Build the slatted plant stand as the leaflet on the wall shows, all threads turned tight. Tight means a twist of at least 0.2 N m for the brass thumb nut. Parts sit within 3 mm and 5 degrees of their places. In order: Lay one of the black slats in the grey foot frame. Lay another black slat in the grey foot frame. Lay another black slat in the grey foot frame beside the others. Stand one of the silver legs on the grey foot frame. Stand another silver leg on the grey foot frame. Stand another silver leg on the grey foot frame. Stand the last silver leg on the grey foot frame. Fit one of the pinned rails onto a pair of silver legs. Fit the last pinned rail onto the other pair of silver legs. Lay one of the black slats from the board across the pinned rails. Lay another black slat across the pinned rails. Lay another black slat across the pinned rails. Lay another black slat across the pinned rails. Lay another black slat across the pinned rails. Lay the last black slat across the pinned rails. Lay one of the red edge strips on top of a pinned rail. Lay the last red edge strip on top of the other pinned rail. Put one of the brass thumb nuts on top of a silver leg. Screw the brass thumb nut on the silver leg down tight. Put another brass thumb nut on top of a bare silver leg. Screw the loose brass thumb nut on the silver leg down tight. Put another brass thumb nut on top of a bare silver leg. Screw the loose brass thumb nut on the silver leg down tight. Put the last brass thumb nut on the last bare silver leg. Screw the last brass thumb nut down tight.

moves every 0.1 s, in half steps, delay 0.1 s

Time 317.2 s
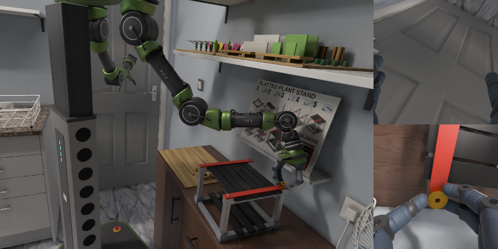C518 R597610441496600509462490592017t500483644i512517645m488517645e510553476 L381585737502588548426533442126t500575645i512426647m488426647e383554638

R497496497498622501500t500506498i500495498m500495498
R497496497498576501500t500499500i500500501m500500501
R497496497498534501500t500498500i500502500m500502500
R497496499t500497500i500503500m500503500
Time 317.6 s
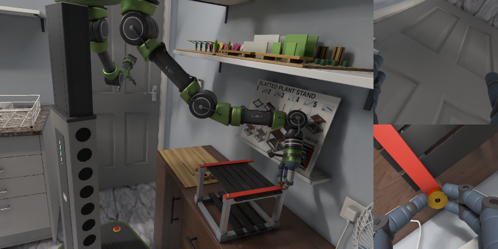C518 R597610441502600509523491597018t500482644i512517645m488517646e517547475 L382585737502588548426533442126t500575645i512426647m488426647e383554638

R497498499500476500500t500497500i500503500m500503500
R500498500502428499500t500498500m500502500
R500500500502384499500i500503500m500502500
R500498500499362498500t500498501m500502500
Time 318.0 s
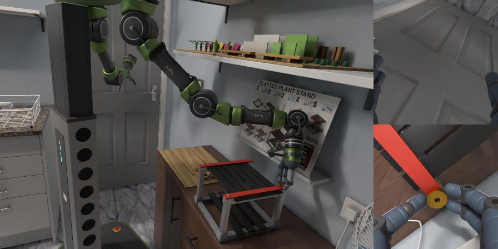C518 R597610441501600509513491599024t500479644i512520646m488520646e516548475 L381585737502588548426533442126t500575645i512426647m488426647e383554638

R500498500499354498500t500501502i500497501m500497501
R500498500499352498500i500497501m500497501
R501496497498378496500t500503501m500496501
R501496497498424496500t500502499i500499499m500499499
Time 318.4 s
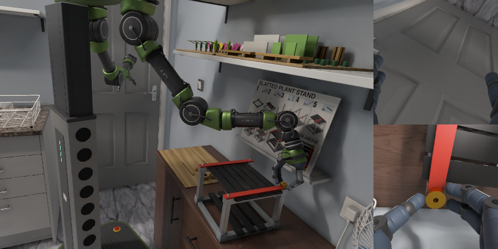C518 R597610442493600506428490568024t500479646i512519647m488519647e506557475 L381585737502588548426533442126t500575645i512426647m488426647e383554638

R499498498499492498500t500510497i500493498m500493498
R497500497500562500500t500511496i500492497m500492497
R495500498500614500500t500513495i500490497m500490497
R495498498500640500500
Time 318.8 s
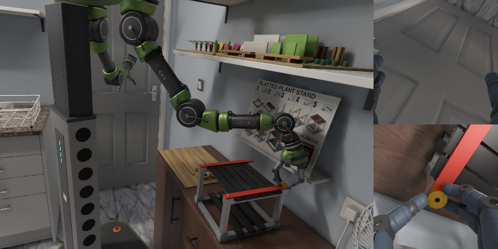C518 R598610441494600506428491568017t500483645i512517646m488517646e506556476 L381585737502588548426533442126t500575645i512426647m488426647e383554638

R495498498498646501500t500510496
R497498497498648501500t500509497i500492498
R497496497498622501500t500505499i500496499m500496499
R497496497497578499500t500501500i500499500m500499500
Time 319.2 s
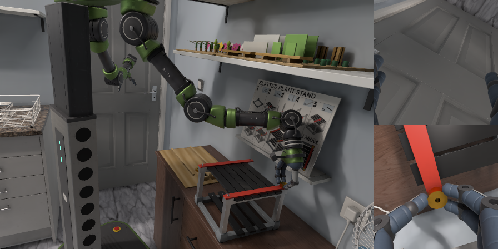C518 R597610441499600509493491599016t500483644i512517646m488517646e513551476 L381585737502588548426533442126t500575645i512426647m488426647e383554638

Rt500499500i500501500m500502500
Rt500498500i500503500m500503500
Rt500497500i500504500m500504500
Rt500497500i500504500
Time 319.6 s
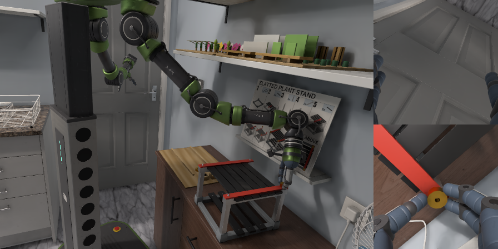C518 R597610441503600508527492596020t500481645i512518646m488519646e517547475 L381585737502588548426533442126t500575645i512426647m488426647e383554638

Rm500503500
Rt500497500i500502500m500502500
R499500498500492500500t500497500i500502500m500502500
R499500498500452500500
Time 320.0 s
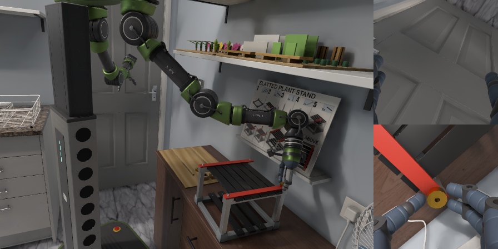C518 R597610441502600508527492596028t500477645i512522646m488522646e517547475 L381585737502588548426533442126t500575645i512426647m488426647e383554638

R500500500500404500500
R500498500500370500500m500501500
R500498500500356500500t500503500i500497500m500496500
R499498498499354498500i500496500
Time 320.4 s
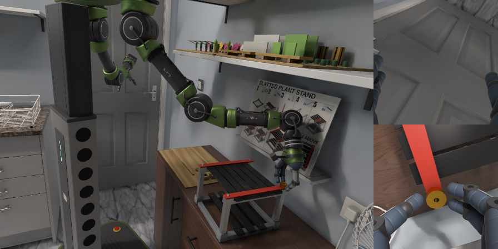C518 R598610441497600509473491596031t500476645i512523646m488524646e512552476 L381585737502588548426533442126t500575645i512426647m488426647e383554638

R499498498499360498500t500504500m500495500
R501498497499400498500t500504500i500496500m500496500
R501498497499454498500t500501500i500499500m500499500
R497498499500530500500t500509497i500493498m500493498
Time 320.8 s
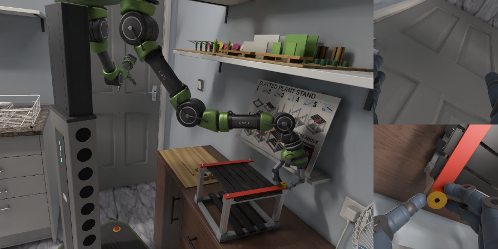C518 R598610441493600504415491552021t500480645i512519646m488518646e505557475 L381585737502588548426533442126t500575645i512426647m488426647e383554638

R495498498500590500500t500516493i500487495m500487495
R495498498500630500500t500517493i500486495m500486495
R497498497499644498500i500488496
R496496495497648499500t500514495
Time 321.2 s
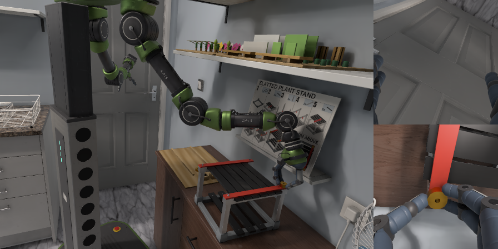C518 R597610441497600509462490592016t500483644i512516645m488516646e509554476 L381585737502588548426533442126t500575645i512426647m488426647e383554638

R497496497498640501500t500510496i500492497m500491497
R497496497496600502500t500503499i500497499m500497499
R497496497498556501500t500499500i500501500m500501500
Rt500498500i500502500m500502500
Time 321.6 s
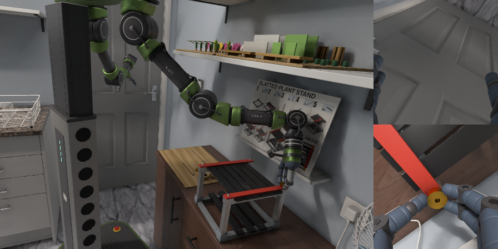C518 R597610441502600508523491597017t500482644i512517646m488517646e516548475 L381585737502588548426533442126t500575645i512426647m488426647e383554638

R497496499500498500500t500497500i500503500m500503500
R499498498500452500500i500503500m500503500
R500498500500404500500
R500500500500368500500i500502500m500503500
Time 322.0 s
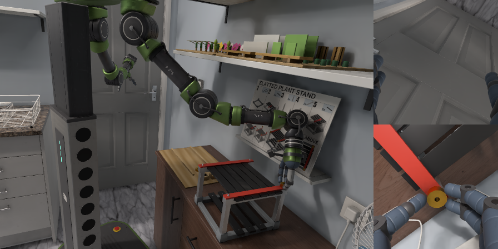C518 R597610441501600509513491599024t500479644i512520646m488520646e516547475 L381585737502588548426533442126t500575645i512426647m488426647e383554638

R500498500500356500500t500501502i500498501m500497501
R500498500499352498500i500497501
R500498500499360498500t500502501
R499498498498400496500t500503499i500498499m500498499
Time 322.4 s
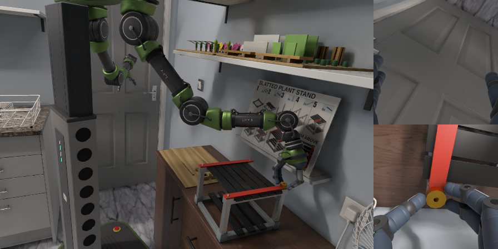C518 R598610442494600507435490575023t500479646i512519647m488519647e508555476 L381585737502588548426533442126t500575645i512426647m488426647e383554638

R498498496499454498500t500508497i500495498m500495498
R497498497500530500500m500495498
R497498497500590500500t500509497i500493498m500493498
R497498497500630500500t500509496i500492497m500492497
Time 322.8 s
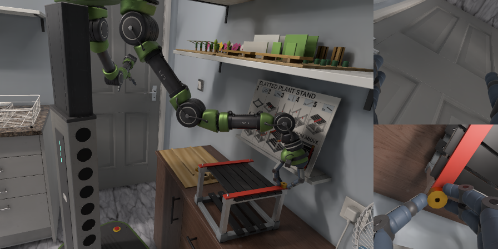C518 R597610441493600506428491568018t500482645i512517646m488517646e506557475 L381585737502588548426533442126t500575645i512426647m488426647e383554638

R497498497499644498500t500507497i500494498m500493497
R495498498498648501500t500506498i500496499m500495498
R495496498498642501500t500505499m500496499
R497496497498602501500t500502500i500499500m500499500
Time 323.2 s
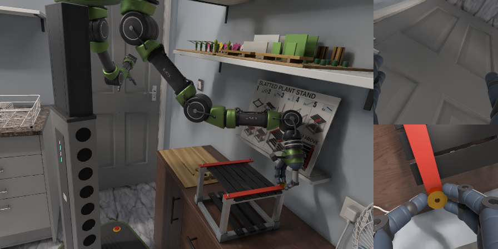C518 R597610441499600510493490599018t500482644i512517646m488516646e511552476 L381585737502588548426533442126t500575645i512426647m488426647e383554638

Rt500499500i500501500m500501500
R497498499498518501500t500498500i500502500m500502500
R497496499500496500500t500497500i500503500m500503500
R500498500500452500500t500497500i500503500m500503500
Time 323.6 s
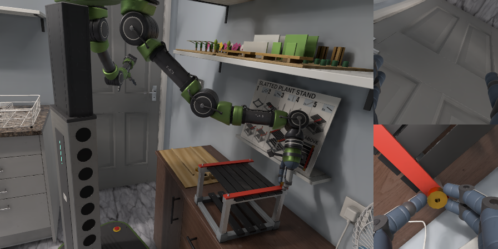C518 R597610441502600508526492596022t500480645i512519646m488519646e517546475 L381585737502588548426533442126t500575645i512426647m488426647e383554638

R500498500500404500500i500503500
R500500500500370500500t500498500i500503500m500503500
R500498500499356498500t500503501i500497501m500496501
R499498498501354497500
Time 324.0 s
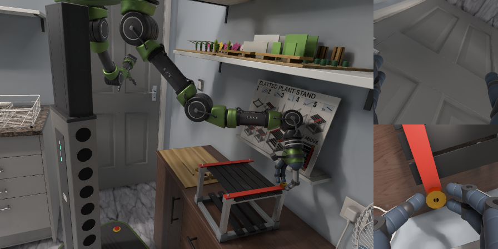C518 R597610441497600509473491596027t500477645i512522646m488521646e512552476 L381585737502588548426533442126t500575645i512426647m488426647e383554638

R500498500499360498500i500496500m500496500
R501498497498400496500t500502499m500498499
R501498497498454496500t500502500
R497498497499530498500t500502500i500499500
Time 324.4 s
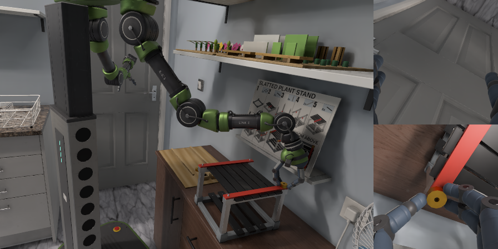C518 R598610441493600504416492554020t500480645i512518647m488517647e505557475 L381585737502588548426533442126t500575645i512426647m488426647e383554638

R495498498500590500500t500503499i500498499m500498499
R495498498501630502500t500506498i500495499m500495499
R497498497500644500500t500507497i500494498m500493498
R496498495498648501500m500494499
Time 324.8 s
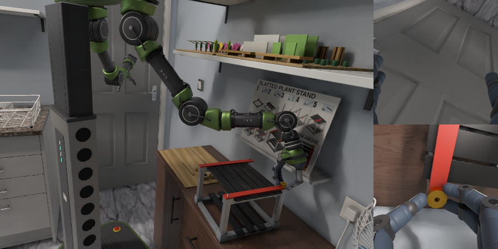C518 R597610441496600509462490592018t500482645i512517646m488516646e509554476 L381585737502588548426533442126t500575645i512426647m488426647e383554638

R497498497498640501500t500505498i500496499m500496499
R497496497498600501500t500501500i500499500m500499500
R497496497498554501500t500499500i500501500m500501500
R497496497498520501500t500498500i500502500m500503500
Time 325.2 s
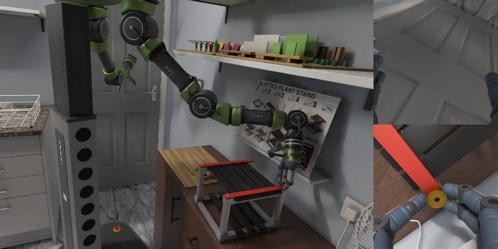C518 R597610441502600509523491597019t500481645i512517647m488516646e516547475 L381585737502588548426533442126t500575645i512426647m488426647e383554638

R497498499t500497500i500504500m500504500
Rt500495500i500505500m500505500
Ri500505500m500505500
hold
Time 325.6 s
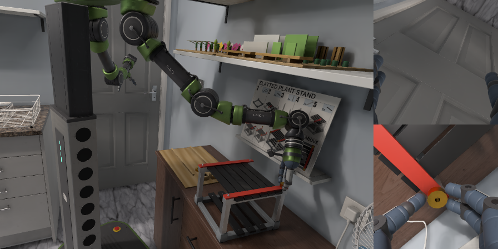C518 R597610441502600508527492596027t500477645i512521647m488521647e517546475 L381585737502588548426533442126t500575645i512426647m488426647e383554638

hold
R497498499500464500500
R499498498502428499500
R497498499500402500500
